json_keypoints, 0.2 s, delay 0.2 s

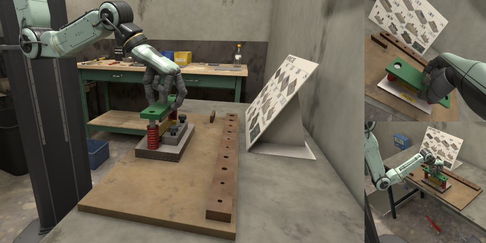R 428 337 144, 0 -1 -100, 62 79 -1, 45, tips 19 23 149, 30 88 150, 7 88 150, -14 51 67. Base. Camera 1065 107 321, -86 39 -33, 41 91 2
{"arm": {"points": [428.4, 337.8, 263.5, 407.9, 311.4, 143.8, 448.1, 362.7, 143.3], "thumb": [18.8, 23.4, 148.7], "index": [30.5, 87.6, 149.9], "middle": [7.5, 87.8, 149.9], "ring": [-13.7, 51.3, 67.1]}, "base": [0.0, 0.0, 0.000]}

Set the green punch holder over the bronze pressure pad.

{"arm": {"points": [427.5, 337.1, 247.8, 412.0, 316.9, 127.9, 442.9, 356.4, 127.8], "thumb": [24.1, 70.7, 131.6], "index": [28.6, 62.6, 142.9], "middle": [7.0, 64.9, 141.7], "ring": [-13.7, 51.4, 67.0]}, "base": [0.1, 0.0, 0.000]}
